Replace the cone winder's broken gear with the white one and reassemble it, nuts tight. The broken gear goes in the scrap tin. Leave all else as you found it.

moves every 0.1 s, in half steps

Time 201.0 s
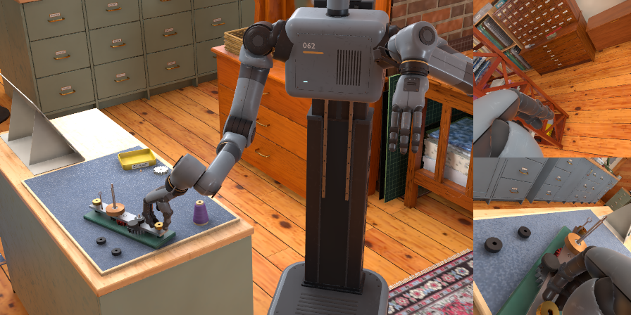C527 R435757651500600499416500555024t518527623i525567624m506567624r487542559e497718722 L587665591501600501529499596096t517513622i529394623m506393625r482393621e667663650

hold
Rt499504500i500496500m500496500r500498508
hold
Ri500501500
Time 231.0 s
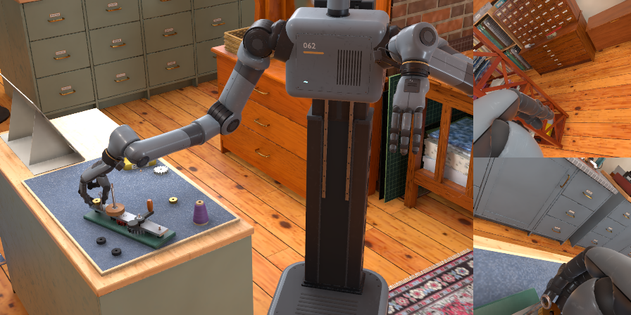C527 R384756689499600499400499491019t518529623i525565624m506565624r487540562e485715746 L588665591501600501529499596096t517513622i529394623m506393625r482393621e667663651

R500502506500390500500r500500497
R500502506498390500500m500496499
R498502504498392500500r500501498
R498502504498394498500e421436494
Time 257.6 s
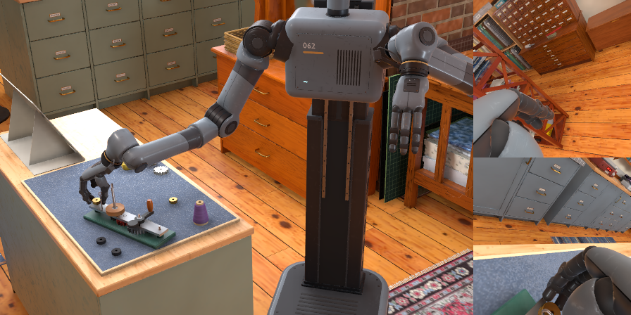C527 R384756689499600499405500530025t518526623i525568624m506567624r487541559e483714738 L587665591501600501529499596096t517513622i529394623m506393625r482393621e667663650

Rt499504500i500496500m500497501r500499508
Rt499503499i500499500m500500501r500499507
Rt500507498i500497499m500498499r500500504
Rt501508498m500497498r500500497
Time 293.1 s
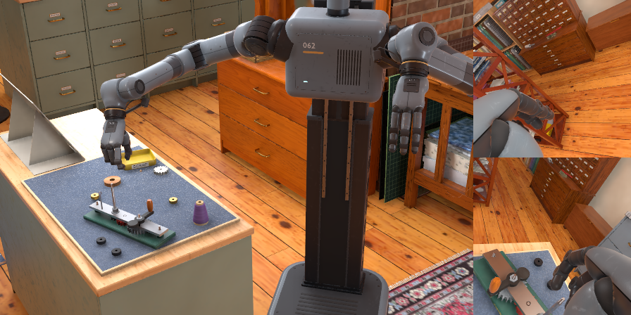C527 R409726686513599499483501401027t517516608i527576609m506544575r487540567e463676783 L587665591501600501529499596096t517513622i529394623m506393625r482393621e667663651

R529496441499436510500
R531496441497436508500
R530496443495434508500
R530498443495434508500
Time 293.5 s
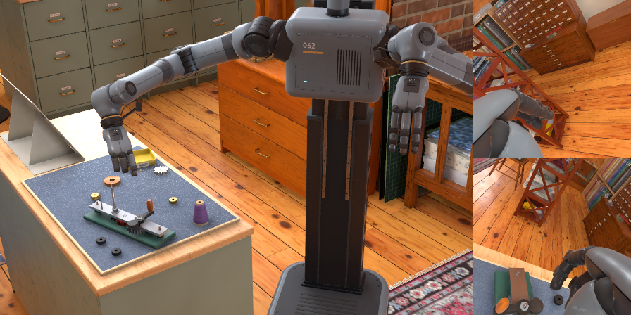C527 R415725673505600502532500405027t517516608i527576609m506544575r487540567e455676769 L587665591501600501529499596096t517513622i529394623m506393625r482393621e667663651

R528504446494438506500
R524528454494446506500
R519552466494458504500
R513572485496480502500
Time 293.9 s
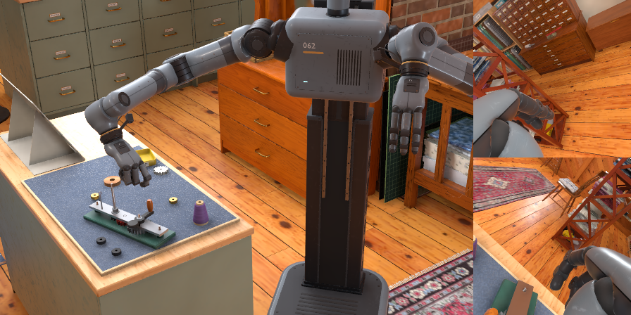C527 R419731662500600500567500426027t517516608i527576609m506544575r487540567e451678754 L587666591501600501529499596096t517513622i529394623m506393625r482393621e667663651

R506582498498494500500
R504578504
R504570504
R504554506
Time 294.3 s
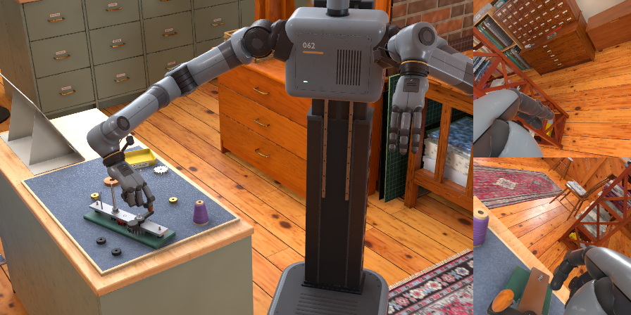C527 R419748661500600499569499428027t517516608i527576609m506544575r487540567e454685749 L587665591501600501529499596096t517513622i529394623m506393625r482393621e667663651

R502536504
R502518504
hold
hold
hold
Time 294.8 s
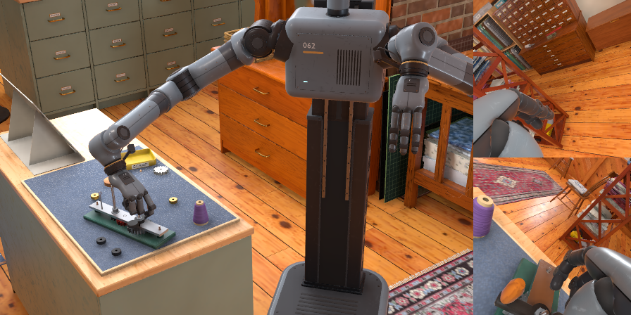C527 R419753661500600499569499428027t517516608i527576609m506544575r487540567e455687748 L587665591501600501529499596096t517513622i529394623m506393625r482393621e667663651

hold
R502498504
hold
hold
R502502504
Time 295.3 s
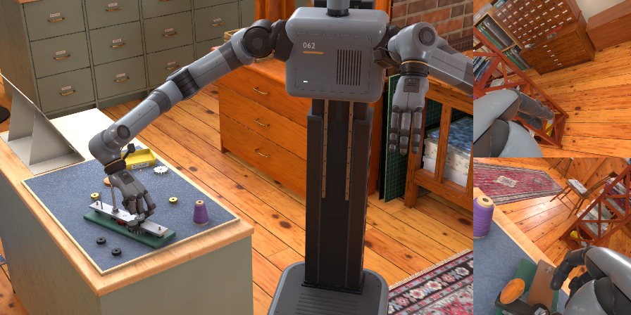C527 R419753662500600499569500428027t517516608i527576609m506544575r487540567e454687748 L587665591501600501529499596096t517513622i529394623m506393625r482393621e667663651

R502514504500502500500
R502528504500504500500
R502532502
R502528502
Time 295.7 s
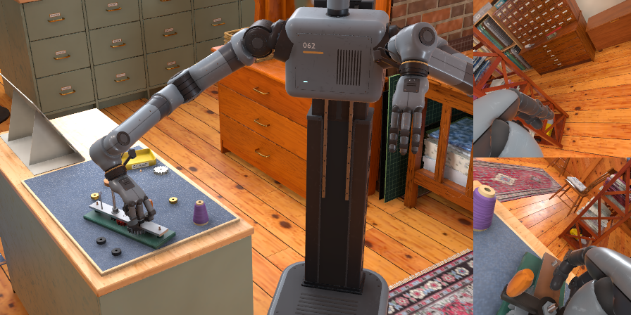C527 R419758662500600499568499426027t517516608i527576609m506544575r487540567e455689747 L587665591501600501529499596096t517513622i529394623m506393625r482393621e667663651

R502516502
hold
R504500504
R504500504500502500500
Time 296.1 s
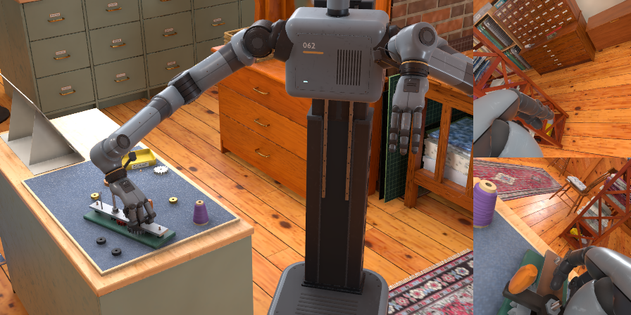C527 R419760661500600499568500426027t517516608i527576609m506544575r487540567e456689746 L587665591501600501529499596096t517513622i529394623m506393625r482393621e667663651

hold
R502500504
hold
R502502504
R502504504
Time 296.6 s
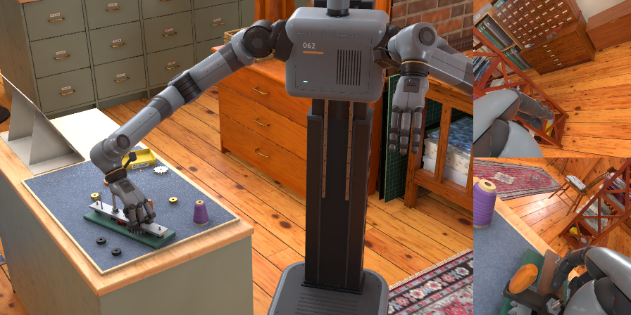C527 R418760662500600499567500426027t517516608i527576609m506544575r487540567e456689746 L587665591501600501529499596096t517513622i529394623m506393625r482393621e667663651

R502506504498500502500
hold
R504504504
R504504502
R502498504i500501500 L502502504
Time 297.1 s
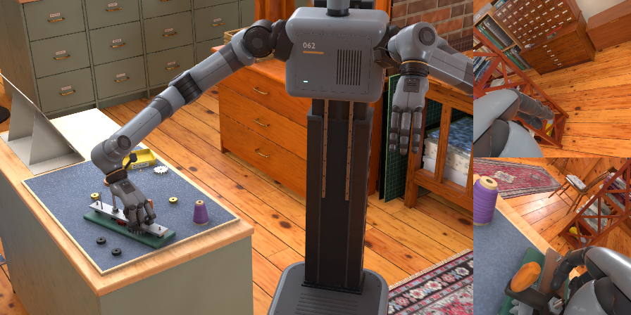C527 R418761662499600499567500426027t517516608i527576609m506544575r487540567e456690746 L587665591501600501529499596096t517513622i529394623m506393625r482393621e667663651

R502498504
hold
hold
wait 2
Rt500503499i500498500
